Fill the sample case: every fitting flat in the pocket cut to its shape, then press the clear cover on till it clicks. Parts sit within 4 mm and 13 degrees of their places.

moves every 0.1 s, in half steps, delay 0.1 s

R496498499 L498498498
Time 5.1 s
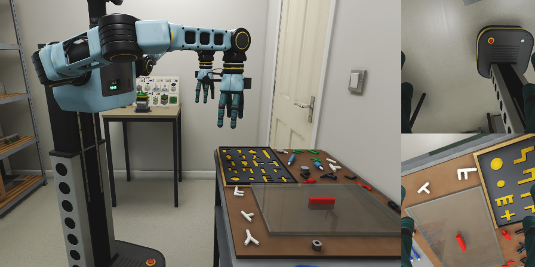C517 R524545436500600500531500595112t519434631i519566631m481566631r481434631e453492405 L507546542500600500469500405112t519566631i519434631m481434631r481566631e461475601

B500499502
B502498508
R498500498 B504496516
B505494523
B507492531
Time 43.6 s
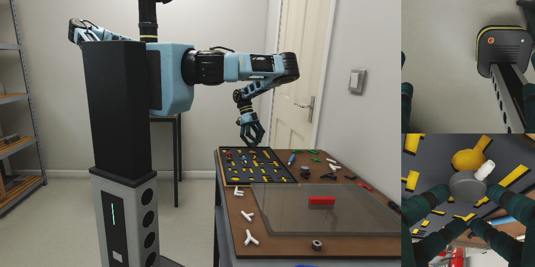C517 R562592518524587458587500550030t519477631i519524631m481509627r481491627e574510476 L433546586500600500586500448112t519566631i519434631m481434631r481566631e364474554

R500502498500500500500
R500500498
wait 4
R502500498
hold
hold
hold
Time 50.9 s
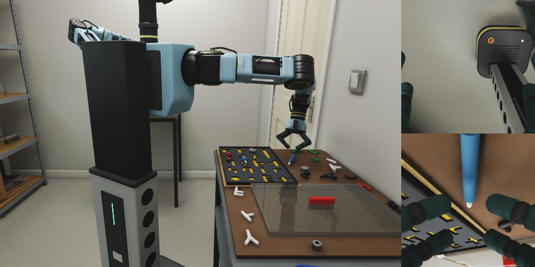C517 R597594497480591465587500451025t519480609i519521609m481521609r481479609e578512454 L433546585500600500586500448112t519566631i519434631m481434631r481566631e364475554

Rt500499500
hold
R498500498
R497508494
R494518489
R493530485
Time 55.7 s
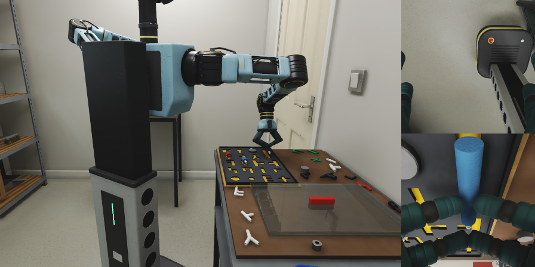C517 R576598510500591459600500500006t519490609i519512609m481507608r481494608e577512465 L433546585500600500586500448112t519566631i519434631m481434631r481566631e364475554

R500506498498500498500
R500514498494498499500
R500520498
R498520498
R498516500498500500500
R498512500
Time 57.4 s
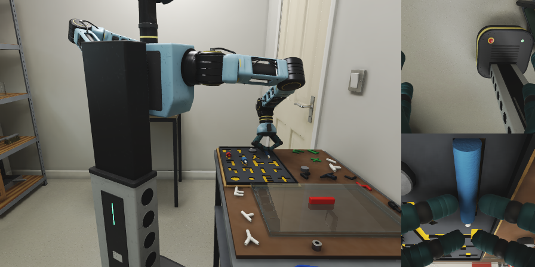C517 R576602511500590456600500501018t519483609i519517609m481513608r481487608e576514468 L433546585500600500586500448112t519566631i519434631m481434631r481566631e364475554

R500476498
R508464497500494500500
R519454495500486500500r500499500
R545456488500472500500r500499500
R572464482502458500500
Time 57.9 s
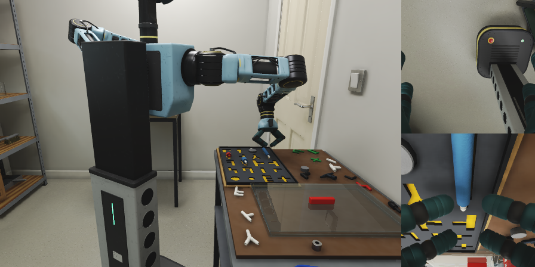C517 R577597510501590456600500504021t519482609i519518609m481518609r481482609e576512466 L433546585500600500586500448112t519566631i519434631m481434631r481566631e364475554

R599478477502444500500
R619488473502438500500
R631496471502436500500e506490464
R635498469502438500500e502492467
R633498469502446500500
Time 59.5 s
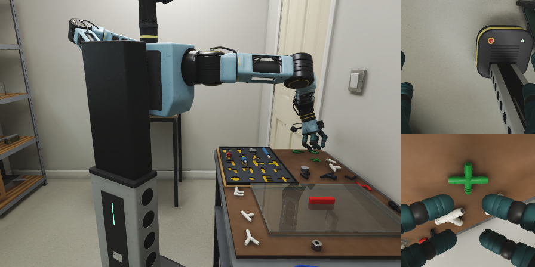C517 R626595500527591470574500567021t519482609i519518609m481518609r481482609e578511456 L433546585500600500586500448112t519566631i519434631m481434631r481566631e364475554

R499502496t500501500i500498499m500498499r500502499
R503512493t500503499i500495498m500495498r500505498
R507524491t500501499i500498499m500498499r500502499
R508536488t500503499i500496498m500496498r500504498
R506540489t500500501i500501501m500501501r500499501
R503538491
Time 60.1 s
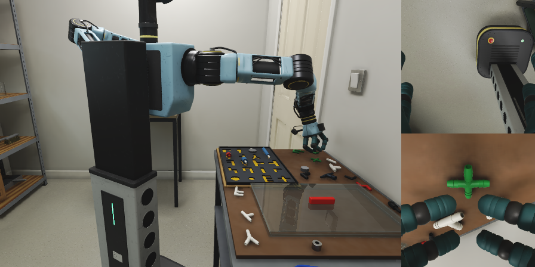C517 R627598499527591470574500567015t519484608i519515608m481515608r481485608e578512456 L433546585500600500586500448112t519566631i519434631m481434631r481566631e364475554

R499530496
R500522498
R498514498
hold
R498502498500502500500
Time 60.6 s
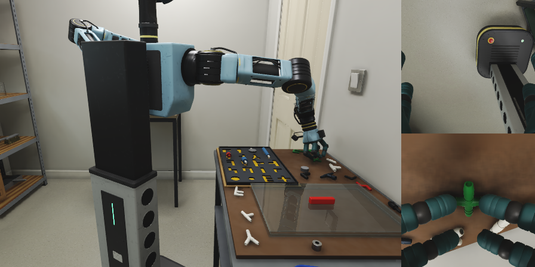C517 R627605498527591470574500567016t519484609i519516609m481516609r481484609e577515458 L433546585500600500586500448112t519566631i519434631m481434631r481566631e364475554

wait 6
R498498498
hold
hold
Rt500505500i500495500m500495500r500505500
hold
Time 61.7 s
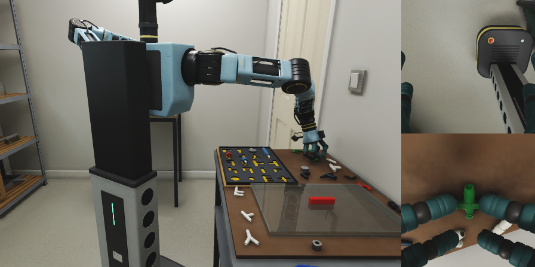C517 R627605498527591470575500567016t519484609i519516609m481516609r481484609e577515459 L433546585500600500586500448112t519566631i519434631m481434631r481566631e364475554

Rt500505500m500495500
Rt500505500i500495500m500495500r500505500
Rt500505500i500495500m500495500r500505500
Rt500505500m500495500r500505500
Rt500504500i500495500m500495500r500505500
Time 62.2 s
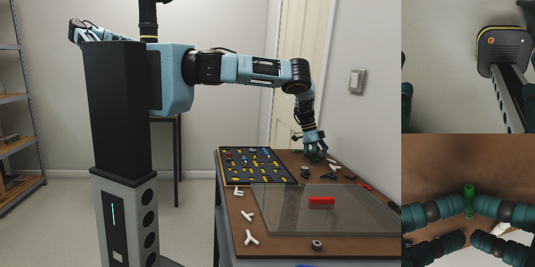C517 R627605498527591470575500567002t519492609i519509609m481509609r481491609e577515459 L433546585500600500586500448112t519566631i519434631m481434631r481566631e364475554

Rt500501499i500499499m500499499r500501499
Rt500502497i500495496m500497497r500503497
Rt500503496i500494495m500496496r500504496
R498498498t500505497i500493495m500494496r500506496
R498494498t500505497i500492495
R498488498t500504498i500495497m500497498r500503498
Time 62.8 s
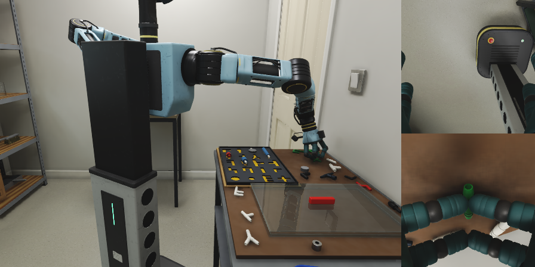C517 R627605498527591470575500567000t519493609i519508609m481506608r481494608e577515459 L433546585500600500586500448112t519566631i519434631m481434631r481566631e364475554

R498480498t500503498m500498499r500502499
R498472498
R495466497
R488456488500502500500
R478446475500504500500
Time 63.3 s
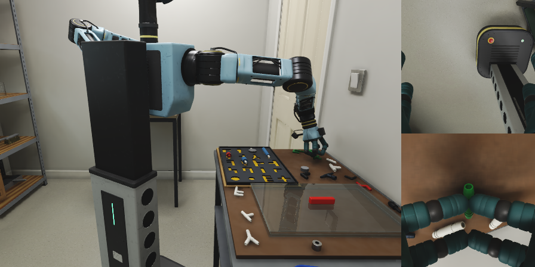C517 R627601498527591470574500567000t519493609i519508609m481506609r481494608e578514457 L433546585500600500586500448112t519566631i519434631m481434631r481566631e364475554

R458444457500510500500
R434454434500518500500i500494496m500497498r500503498
R414468413500526500500t500504497m500496497r500504497
R399484400500532500500i500493494m500495496r500505496
R390492393498538500500t500505497i500492494m500494496r500506496
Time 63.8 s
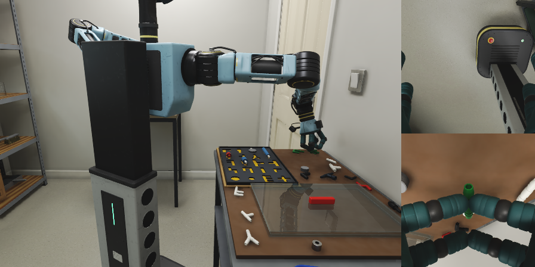C517 R618592489525591468580499561000t519493609i519508609m481506608r481494608e577510442 L433546585500600500586500448112t519566631i519434631m481434631r481566631e364475554

R386498392498544500500t500505496i500491493m500494495
R386498392498548502500t500506496r500506495
R386500392498552502500
R388500393498554502500
R394500401498554502500r500506496e440510411
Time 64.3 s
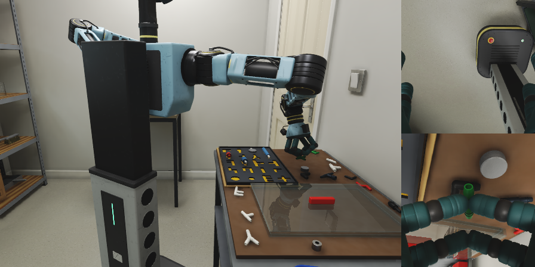C517 R595591468515592463594499535000t519493609i519508609m481505608r481494608e569512419 L433546585500600500586500448112t519566631i519434631m481434631r481566631e365475554

R408508414498548502500e445508426
R425522432498540502500e457508449
R447532452498530500500
R467534471498520500500
R483528485t500504498i500493495m500496498r500504498
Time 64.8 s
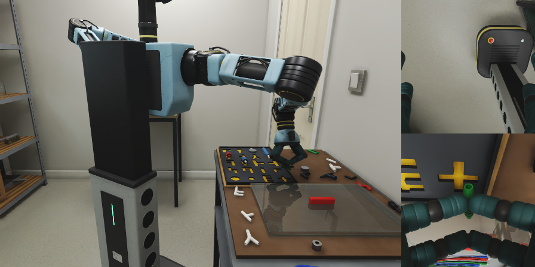C517 R578594452502591460600500505000t519493609i519508609m481505608r481494608e559514406 L433546585500600500586500448112t519566631i519434631m481434631r481566631e365474554

Rt500503498i500495496m500498499r500502499
hold
hold
hold
hold
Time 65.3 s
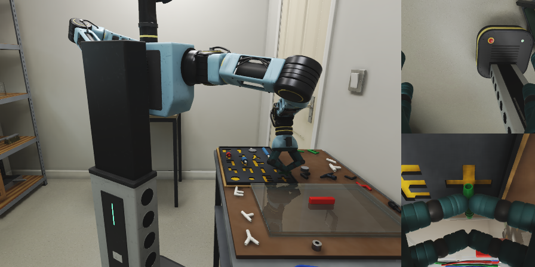C517 R575598450500591459600500500000t519493610i519508609m481506608r481494608e559514406 L433546585500600500586500448112t519566631i519434631m481434631r481566631e365474554

R498504498496502501500
R498508498490504500500
R498514498486504498500
R500516500484504499500
R498518500
R498516500494502501500e523492528
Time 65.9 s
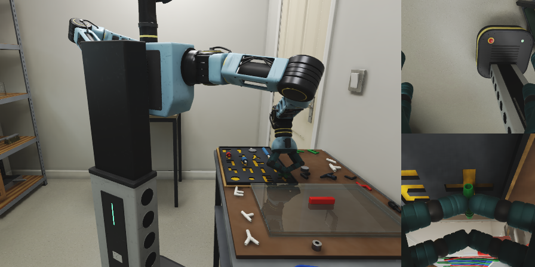C517 R575599450500588453600500498000t519493610i519508609m481506608r481494608e563514410 L433546585500600500586500448112t519566631i519434631m481434631r481566631e365474554

R498512500
R498508500
R498504502500500500500
hold
hold
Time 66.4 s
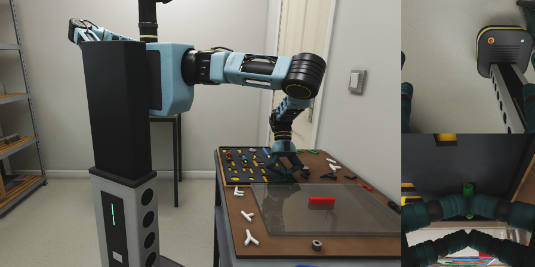C517 R575602450499587450600500497000t519493610i519508609m481506608r481494608e566513414 L433546585500600500586500448112t519566631i519434631m481434631r481566631e365474554

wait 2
R498500498t500501499i500497498m500499499r500501499
R498502498t500500499i500500499m500500499r500500499
R498500498t500498500i500502500m500502500r500498500
Rt500495500i500505500m500504500r500496500
R500494498t500491500i500508500m500508500r500492500
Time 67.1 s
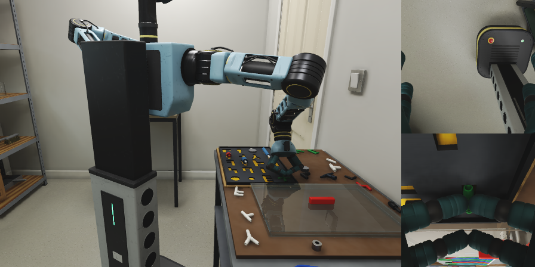C517 R575602450499587450600500497000t519492609i519509609m481507608r481493608e566513414 L433546585500600500586500448112t519566631i519434631m481434631r481566631e365474554

R500490498t500493500i500506500
R498484498
R500476500t500499500
R505462505500496500500m500502501r500499501
R516450511498492500500
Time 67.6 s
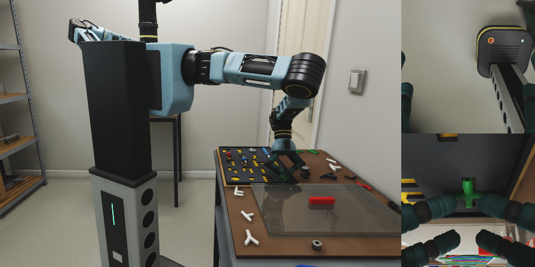C517 R575601450499587450600500497016t519484609i519516609m481514609r481485608e565512413 L433546585500600500586500448112t519566631i519434631m481434631r481566631e365474554

R537446528496480499500
R561450546492468499500
R587466566489456498500
R605480581489450498500
R617492589489448496500
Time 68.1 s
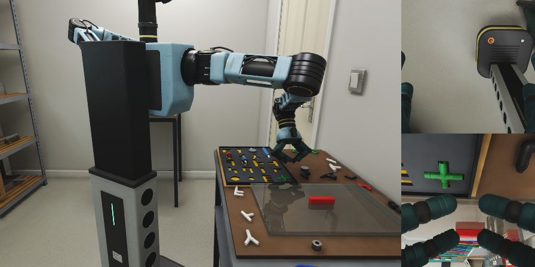C517 R584591456507585448599500513016t519484609i519516609m481516609r481484609e568512417 L433546585500600500586500448112t519566631i519434631m481434631r481566631e365474554

R620496595489450496500
R620496597491452495500
R620496597493454495500
R620496597495458493500e520502606
R620498597495462493500
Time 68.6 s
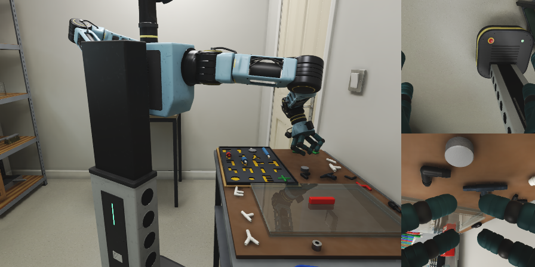C517 R609590475525581447589501545016t519484609i519516609m481516609r481484609e576513437 L433546585500600500586500448112t519566631i519434631m481434631r481566631e365474554

R616498594497466492500
R606498587497472494500
R590504574499478494500
R571510557499484496500
R549518538499488496500
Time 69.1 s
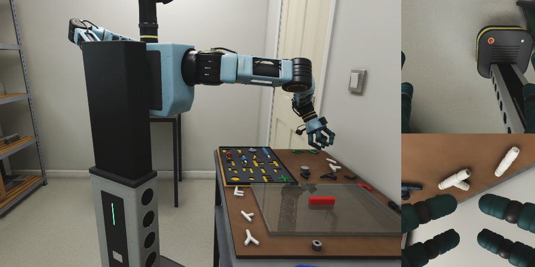C517 R632590493538579451578501563016t519484609i519516609m481516609r481484609e577515459 L433546585500600500586500448112t519566631i519434631m481434631r481566631e364475554

R530520523
R514516510
hold
hold
R500500498
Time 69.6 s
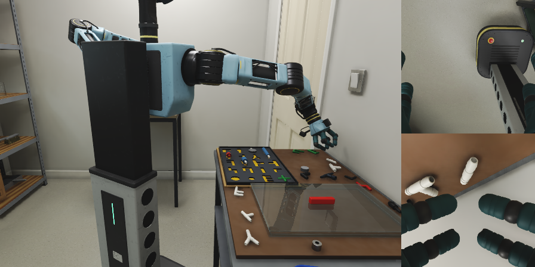C517 R639593499542578453575501567016t519484609i519516609m481516609r481484609e575518468 L433546585500600500586500448112t519566631i519434631m481434631r481566631e364475554

hold
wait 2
R503504493t500499500i500502500m500502500r500498500
R506512489
R511520484
R513526483
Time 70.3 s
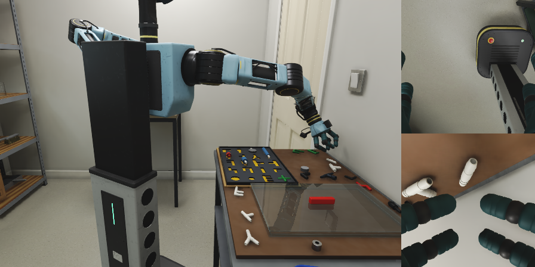C517 R640594498542578453575500567018t519483609i519517609m481517610r481483609e575519468 L433546585500600500586500448112t519566631i519434631m481434631r481566631e364475554

R513530483
R512532486
R506530489
R503526493
R499522496
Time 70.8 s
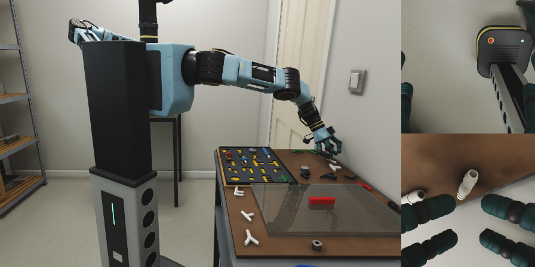C517 R643601495542578453575500567019t519483609i519518609m481518610r481483609e574523470 L433546585500600500586500448112t519566631i519434631m481434631r481566631e364475554

R498514498
R498508498
hold
hold
hold
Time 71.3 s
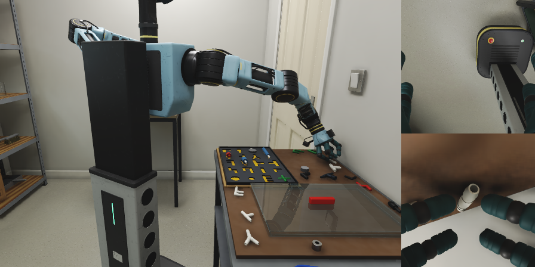C517 R643603495542578453575500567019t519483609i519518609m481518610r481482609e573525471 L433546585500600500586500448112t519566631i519434631m481434631r481566631e364475554

Rt500505500i500495500m500495500r500505500
hold
Rt500505500i500495500m500495500r500505500
Rt500505500i500495500m500495500r500505500
Rt500505500i500495500m500495500r500505500
Rt500505500i500495500m500495500r500505500
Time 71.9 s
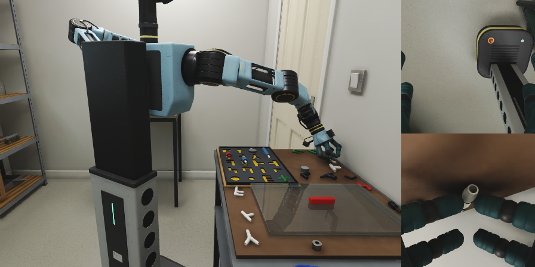C517 R643603495542578453575500567005t519490610i519512609m481511610r481489609e573525471 L433546585500600500586500448112t519566631i519434631m481434631r481566631e364475554

Rt500500499i500501500m500495500r500505500
Rt500501499i500499499m500499499r500501499
Rt500503497i500495496m500498497r500502497
Rm500497497r500503497
hold
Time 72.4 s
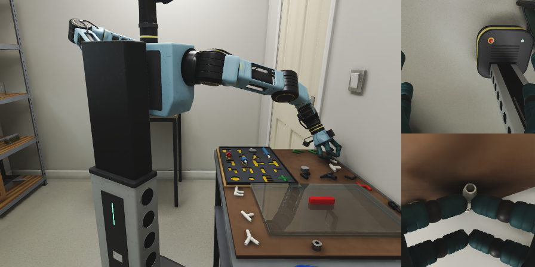C517 R643603495542578453575500567002t519492609i519510609m481507608r481493608e573525471 L433546585500600500586500448112t519566631i519434631m481434631r481566631e364475554

R498496498t500503498m500497498
R498492498i500495497r500503498
R498484498r500502498
R497478496t500502499i500496498m500499499r500501499
R497468496
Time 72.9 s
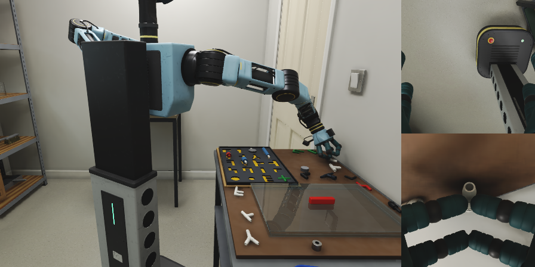C517 R643602495542578453575500567001t519492609i519510609m481506608r481494608e574524471 L433546585500600500586500448112t519566631i519434631m481434631r481566631e364475554

R491460495
R476448490502504500500
R457442483502506500500
R426446470500512500500m500498499r500502499
R396458461500518500500t500503498i500495497m500497498r500503498
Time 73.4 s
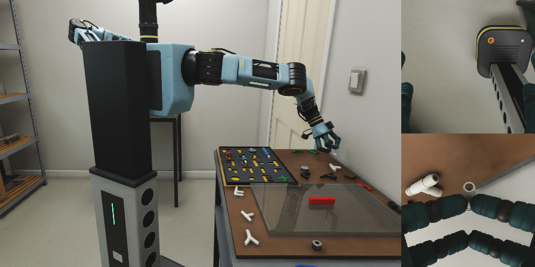C517 R640594494542578453575499566001t519492609i519510609m481507608r481494608e576518464 L433546585500600500586500448112t519566631i519434631m481434631r481566631e364475554

R370474453498524500500t500504498
R355486448498530502500t500504497i500494495m500496497r500504497
R348494445498534502500t500505497i500493495m500495497r500505497
R346496443498538502500t500505496i500492494m500495496r500505496
R346498441498540500500
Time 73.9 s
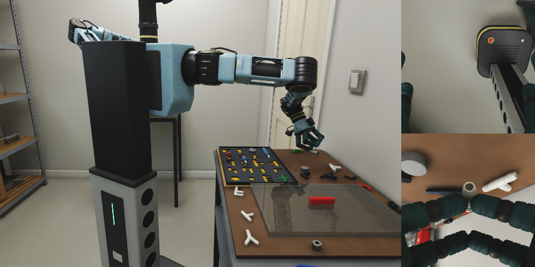C517 R612589485533578447586499552001t519492609i519510609m481506607r481494607e577514448 L433546585500600500586500448112t519566631i519434631m481434631r481566631e365475554

R344498442498542502500
R344500444498546502500
R346500445498548502500
R355502448498548502500
R366504452498546502500e497498480
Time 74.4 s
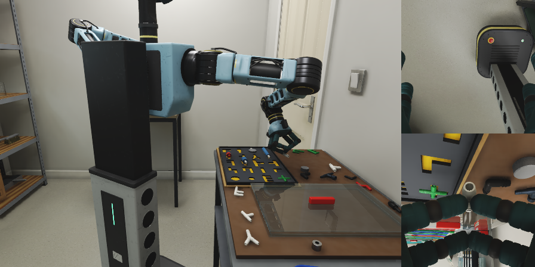C517 R584589475518578440596499528001t519492609i519510609m481506607r481494607e576514438 L433546585500600500586500448112t519566631i519434631m481434631r481566631e365475554

R390518460498540502500
R416530470498534502500
R446536481
R468534489500514502500
R485524494
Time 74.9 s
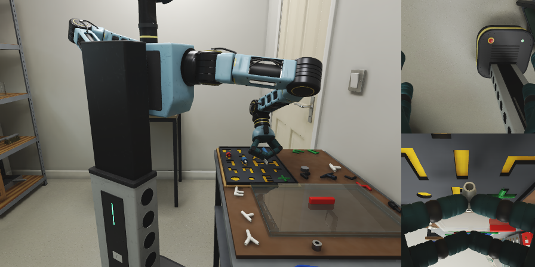C517 R563593468502578437600500503001t519492609i519510609m481506607r481494607e575515436 L433546585500600500586500448112t519566631i519434631m481434631r481566631e365475554

Rt500503498i500494496m500497499r500503499
Rt500502499i500496497m500499500r500501500
R498500498500500500500
hold
hold
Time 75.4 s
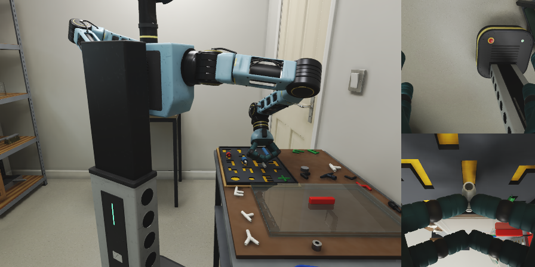C517 R561596467500578437600500500001t519492609i519509609m481507608r481494608e576515437 L433546585500600500586500448112t519566631i519434631m481434631r481566631e365475554

R500504498504500499500
R500510500508500501500
R500518500512500500500
R500522500514500500500
R500522498
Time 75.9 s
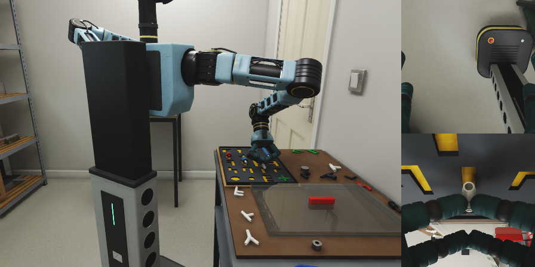C517 R561598468500580441600500500001t519492609i519509609m481507608r481494608e575515436 L433546585500600500586500448112t519566631i519434631m481434631r481566631e365475554

R499518496
R499514496
R499510496
hold
hold
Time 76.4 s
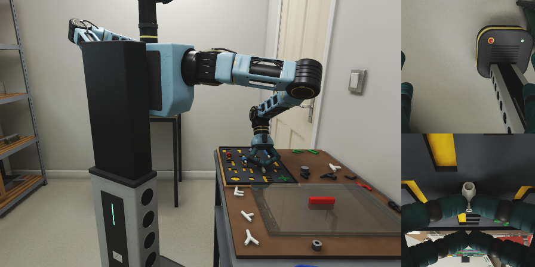C517 R561601467500582443600500500001t519492609i519509609m481507608r481494608e575516435 L433546585500600500586500448112t519566631i519434631m481434631r481566631e365475554

R498500498
hold
hold
Rt500501499i500498499m500499499r500501499
R500500498t500500499i500500501m500499500r500500501
Rt500498500i500502500m500502500r500498500
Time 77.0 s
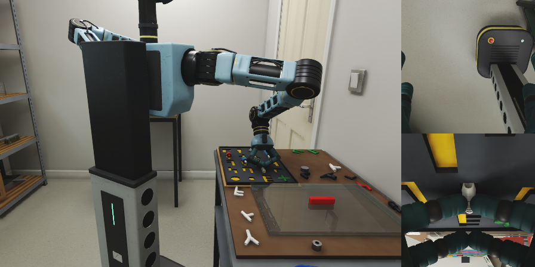C517 R561602467500582443600500500001t519492609i519509609m481507608r481494608e575516435 L433546585500600500586500448112t519566631i519434631m481434631r481566631e365475554

Rt500495500i500505500m500505500r500496500
R498496498t500492501i500507500m500508500r500492500
R498492498t500493500i500505500m500507500r500492500
R498484498t500496500
R500474500
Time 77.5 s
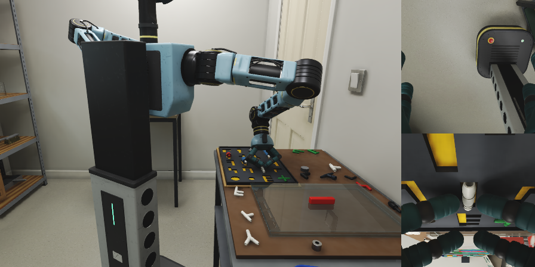C517 R561601467500582443600500500014t519485610i519515609m481513609r481487609e575516435 L433546585500600500586500448112t519566631i519434631m481434631r481566631e365475554

R505460505502496500500m500502501
R512450512502490500500
R532450531504478501500
R554456552506464501500
R575470572508452501500
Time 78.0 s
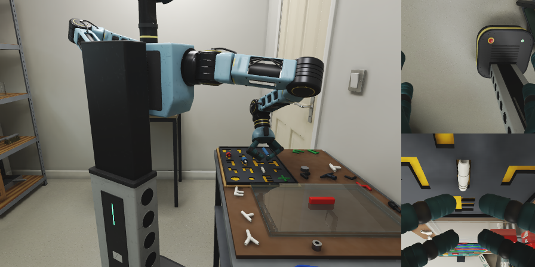C517 R563594469503583445600500505017t519483609i519516609m481516609r481484609e574514432 L433546585500600500586500448112t519566631i519434631m481434631r481566631e365475554

R588484588508444501500
R598494597509438503500
R601500602509438503500e511496563
R601500604511438504500e509494561
R602500606511440504500e507492562
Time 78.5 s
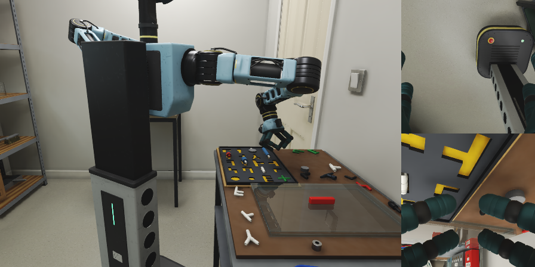C517 R581590486520586454591501541017t519483609i519516609m481516609r481484609e577514441 L433546586500600500586500448112t519566631i519434631m481434631r481566631e365475554

R602500608511440504500
R600500607509442505500
R595500603509446505500
R587502595507452505500
R575506580507460503500
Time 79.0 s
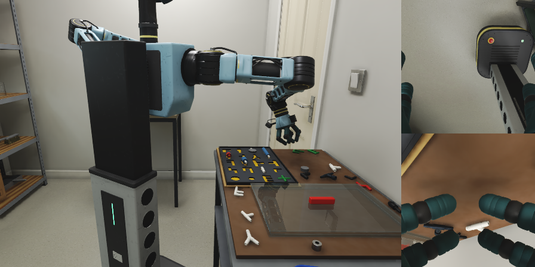C517 R602591508531590469568501573017t519483609i519516609m481516609r481484609e578513454 L433546585500600500586500448112t519566631i519434631m481434631r481566631e364475554

R560512565506468501500
R540518544504478499500
R525522526504486499500
R512518512
hold
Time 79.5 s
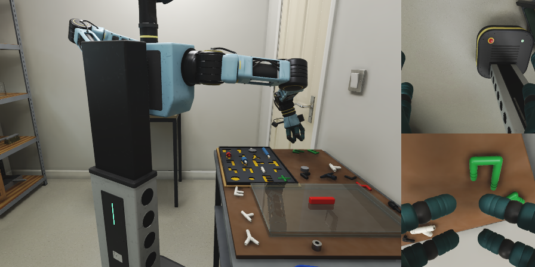C517 R614593521535591479551501586017t519483609i519516609m481516609r481484609e577515464 L433546585500600500586500448112t519566631i519434631m481434631r481566631e364475554

R500504500
hold
hold
hold
R503508493t500502499i500498499m500498499r500501500
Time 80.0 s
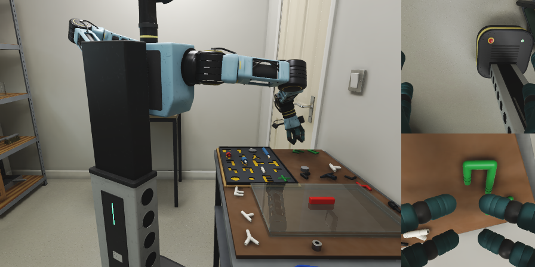C517 R615595522535591480550500587017t519483609i519516609m481516609r481484609e577515464 L433546585500600500586500448112t519566631i519434631m481434631r481566631e364475554

R508518490t500503498i500495497m500495497r500504498
R514530487t500501499i500498499m500498499r500501500
R514538489500498500500t500503499i500496498m500496498r500504498
R513540492t500500501i500501501m500501501r500499501
R507538493
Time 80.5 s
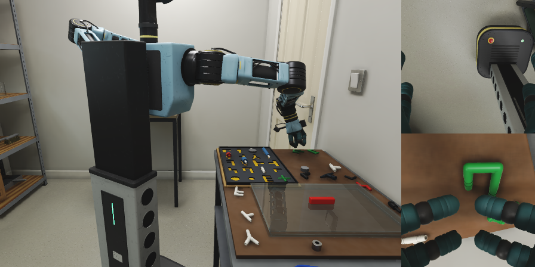C517 R617599520535591480550500586011t519486608i519513608m481513608r481486608e576517465 L433546585500600500586500448112t519566631i519434631m481434631r481566631e364475554

R501528496i500502502
R499520496m500501501
R500510498500500500500r500500501
hold
hold
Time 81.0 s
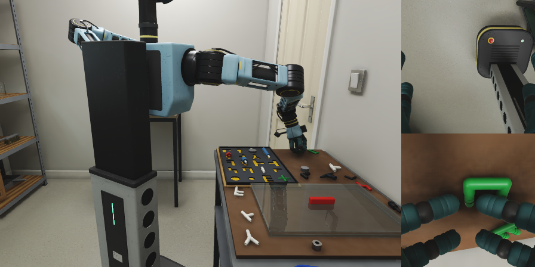C517 R618605520535591480550500587012t519486609i519514609m481514609r481485609e576520466 L433546585500600500586500448112t519566631i519434631m481434631r481566631e364475554

hold
Rt500505500i500495500m500495500r500505500
hold
R498498498t500505500i500495500m500495500r500505500
Rt500505500i500495500m500495500r500505500
Rt500505500i500495500m500495500r500505500
